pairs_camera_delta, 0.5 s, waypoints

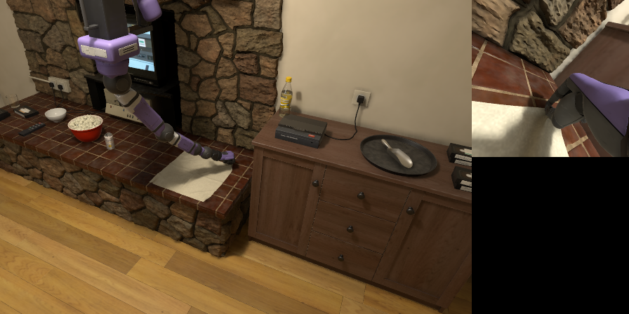R -30 41 2102, 30 67 68, 81 -55 18, 0, tips 15 47 118, 17 58 121, 7 33 70, -8 29 64, -17 31 57. Base. Camera 1241, 3 -83 -56

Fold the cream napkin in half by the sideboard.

position x=+0 y=-1 z=+0 rotation rx=+0.1 ry=-0.1 rz=+0.1 thumb thumb_x=+0 thumb_y=-17 thumb_z=+3 index index_x=-1 index_y=+7 index_z=+1 middle middle_x=+0 middle_y=+2 middle_z=+12 ring ring_x=-1 ring_y=+1 ring_z=+6 little little_x=+0 little_y=+0 little_z=+7 | base forward=+0 left=+0 turn_left=+0.0
